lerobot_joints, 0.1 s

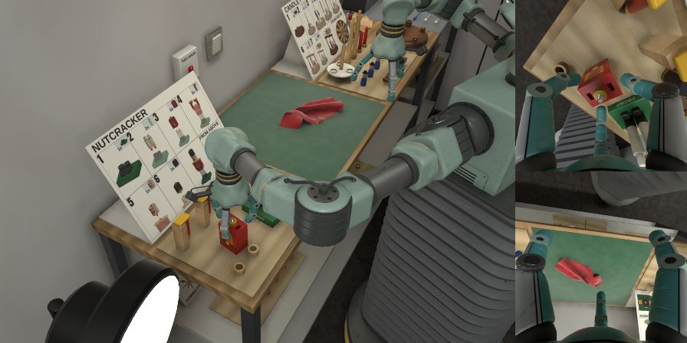R joints 101 12 -75 108 -120 129 143, 383 9 242, 0 0 -100, 0 100 0, 142, tips 0 -82 147, 71 41 147, -71 41 147. L joints 53 98 -58 101 -118 102 -16, 314 592 94, 0 0 -100, 98 19 0, 66, tips 0 41 146, 36 -21 147, -36 -20 147. Torso joints 355. Base. Camera -334 996 931, 60 -45 -66, -60 -80 -1
{"right_j1.pos": 101.4, "right_j2.pos": 12.0, "right_j3.pos": -74.6, "right_j4.pos": 107.9, "right_j5.pos": -120.2, "right_j6.pos": 129.3, "right_j7.pos": 142.9, "right_grip.pos": 100, "right_thumb_x.pos": 0.0, "right_thumb_y.pos": -81.8, "right_thumb_z.pos": 146.7, "right_index_x.pos": 70.7, "right_index_y.pos": 40.8, "right_index_z.pos": 146.7, "right_middle_x.pos": -70.7, "right_middle_y.pos": 40.8, "right_middle_z.pos": 146.7, "left_j1.pos": 53.1, "left_j2.pos": 97.6, "left_j3.pos": -57.8, "left_j4.pos": 101.1, "left_j5.pos": -118.2, "left_j6.pos": 101.9, "left_j7.pos": -15.8, "left_grip.pos": 46, "left_thumb_x.pos": 0.0, "left_thumb_y.pos": 40.7, "left_thumb_z.pos": 146.5, "left_index_x.pos": 35.7, "left_index_y.pos": -20.7, "left_index_z.pos": 146.5, "left_middle_x.pos": -35.7, "left_middle_y.pos": -20.2, "left_middle_z.pos": 146.7, "t1.pos": 355.1, "forward.pos": 0.0, "left.pos": 0.0, "turn_left.pos": 0.0}

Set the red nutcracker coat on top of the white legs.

{"right_j1.pos": 101.4, "right_j2.pos": 12.0, "right_j3.pos": -74.6, "right_j4.pos": 107.9, "right_j5.pos": -120.2, "right_j6.pos": 129.3, "right_j7.pos": 142.9, "right_grip.pos": 100, "right_thumb_x.pos": 0.0, "right_thumb_y.pos": -81.8, "right_thumb_z.pos": 146.7, "right_index_x.pos": 70.7, "right_index_y.pos": 40.8, "right_index_z.pos": 146.8, "right_middle_x.pos": -70.7, "right_middle_y.pos": 40.8, "right_middle_z.pos": 146.8, "left_j1.pos": 52.2, "left_j2.pos": 97.3, "left_j3.pos": -60.1, "left_j4.pos": 101.2, "left_j5.pos": -117.1, "left_j6.pos": 97.8, "left_j7.pos": -13.8, "left_grip.pos": 40, "left_thumb_x.pos": 0.0, "left_thumb_y.pos": 35.6, "left_thumb_z.pos": 146.5, "left_index_x.pos": 31.6, "left_index_y.pos": -17.7, "left_index_z.pos": 146.5, "left_middle_x.pos": -30.6, "left_middle_y.pos": -18.2, "left_middle_z.pos": 146.7, "t1.pos": 355.1, "forward.pos": 0.0, "left.pos": 0.1, "turn_left.pos": 0.0}
